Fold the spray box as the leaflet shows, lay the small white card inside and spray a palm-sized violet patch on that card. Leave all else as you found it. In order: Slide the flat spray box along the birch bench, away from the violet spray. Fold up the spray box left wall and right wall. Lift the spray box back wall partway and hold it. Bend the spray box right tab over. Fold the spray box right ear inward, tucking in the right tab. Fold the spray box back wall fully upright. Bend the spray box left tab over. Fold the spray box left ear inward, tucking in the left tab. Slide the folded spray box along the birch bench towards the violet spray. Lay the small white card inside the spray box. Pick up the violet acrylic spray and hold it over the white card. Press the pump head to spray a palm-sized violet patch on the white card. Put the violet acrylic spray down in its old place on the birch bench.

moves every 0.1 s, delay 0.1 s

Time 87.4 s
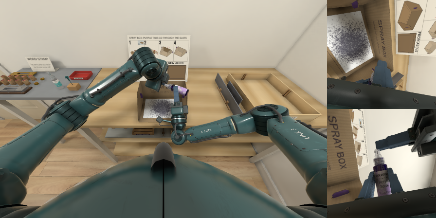C549 R514575355496452588481414452029e583567302 L500574362523576561537436567000e424566306 E500549

L495500501
L491499503
L491499504
hold
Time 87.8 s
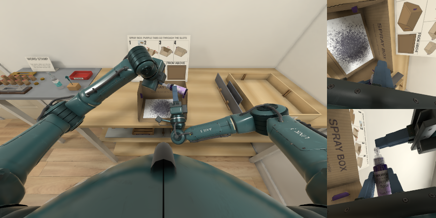C549 R513574355494453588481414452029e583566303 L497574363526576559538436566000e420566305 E500549

L497500502
hold
hold
R505495502499501502500 L494500503500500500540
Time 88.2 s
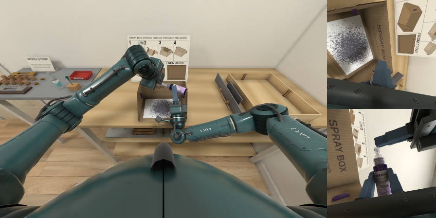C549 R513574355494453588481414452029e583566303 L496574363526576559538436567000e420565305 E500549

R511490504498501504500 L488499505500500500540
R517482506496502506500 L479499506500501500540
R522478508494503509500 L473499504500502500540
R527479510492505512500e517488497 L467498495500503500540
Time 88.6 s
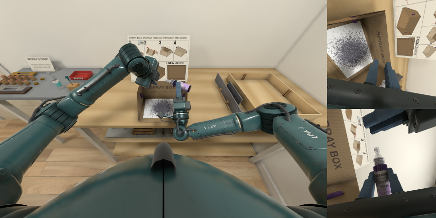C549 R519568358500458591487410458029e588563302 L488574365526577559539436566026e413565303 E500549

R531486511491506515500e518491495 L465497485500505500540
R535491512489507519500e517494493 L463498479500507500536
R538495512486508522500 L462498478500508500500
R537498512485508523500 L462498477500508500500
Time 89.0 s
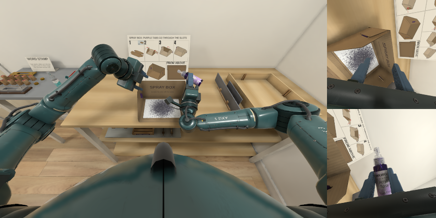C549 R534563363518476595509404474029e596560299 L473573358532576556545435562062e398565293 E500549

R535502512485508523500 L462498477500507500500
R533507511485508524500 L462498477500507500500
R530512509485509524500e512499492 L465498478500507500500
R528515508484509525500e510498493 L472498483499506500500
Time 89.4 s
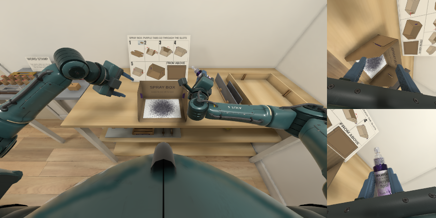C549 R548566367533506594540409492029e602560295 L457572348538576553551435557071e382562278 E500549

R527517507484509525500 L481499489499504500500
R526518507484509525500 L491500495
R526517507484508524500 L497500498
R525517506483508524500
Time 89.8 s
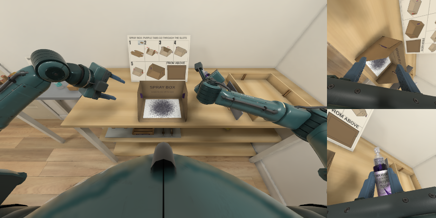C549 R559573370536540585570429504029e607560291 L452571345540576551553435555071e377559273 E500549

R524518506483508525500
R521523505484509525500
R518530504485509524500e507501492
R515538503485508523500
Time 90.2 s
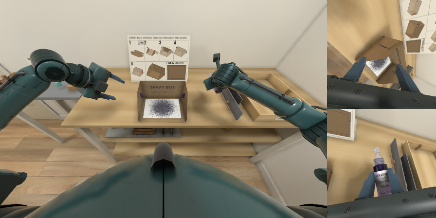C549 R568583373525569568592460507029e610560287 L452571345540576551553436555071e377559273 E500549

R513542502485507523500
R512544502486507522500
R511543502487507520500
R507538501491505514500
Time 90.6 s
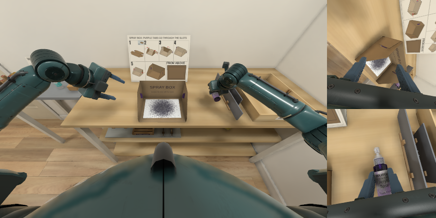C549 R573601374506587550600492501029e611564284 L452571345540576551553436555071e377559273 E500549

R504531500495503508500
R501523500
R500517500
R500511500500500500500
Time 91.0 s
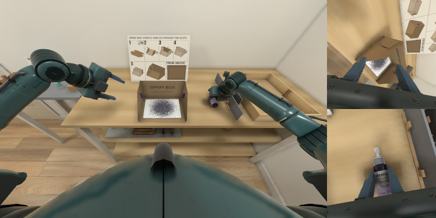C549 R574612374501589546600500499029e610567283 L452571345540576551553436555071e377559273 E500549

R500506500
hold
hold
R500500500500500500531
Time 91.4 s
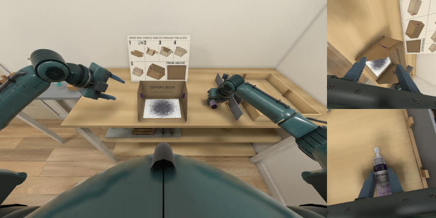C549 R574614374501589546600500499029e610568282 L452571345540576551553436555071e378559273 E500549

hold
hold
hold
hold
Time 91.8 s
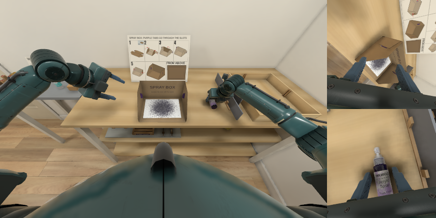C549 R574614374500589546600500499058e610568282 L452571345540576551553436555071e378559273 E500549

hold
hold
R500496498
R500492496
R501486493
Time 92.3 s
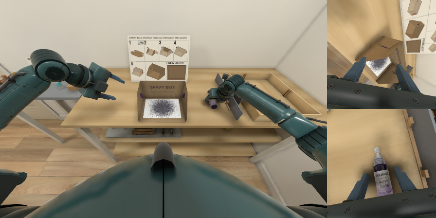C549 R574613373501589546600500499060e610567282 L452571345540576551553436555071e378559273 E500549

R500481490
R499477487
R498475484
R497473480e512487493
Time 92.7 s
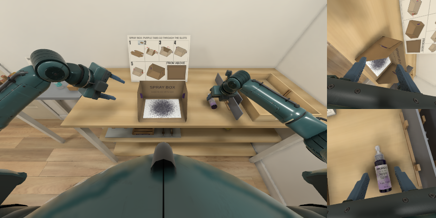C549 R574605369501589546600500499060e614564280 L452571345540576551553436555071e378559273 E500549

R497471478
R496470476
R496470477
R497477482499500500500
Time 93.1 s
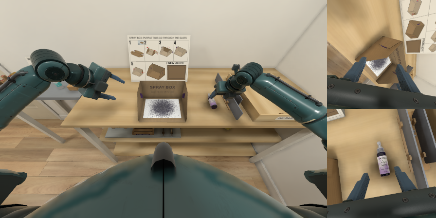C549 R573592359501589546600500499060e619559276 L452571345540576551553436555071e378559273 E500549

R498484488
R499492494
R500497498
hold
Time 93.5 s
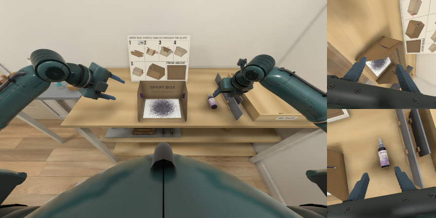C549 R572586355501589545600500499060e620557276 L452571345540576551553436555071e378559273 E500549

hold
hold
hold
hold
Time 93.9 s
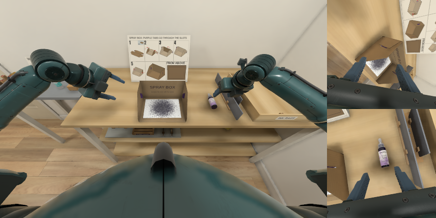C549 R572586355501589545600500499060e620557276 L452571345540576551553436555071e378559273 E500549

hold
hold
hold
hold
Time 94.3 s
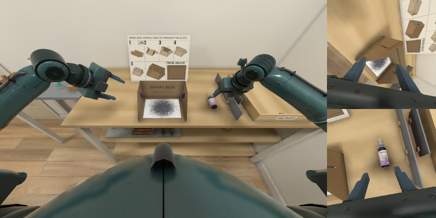C549 R572586355501589545600500499060e620557276 L452571345540576551553436555071e378559273 E500549

done
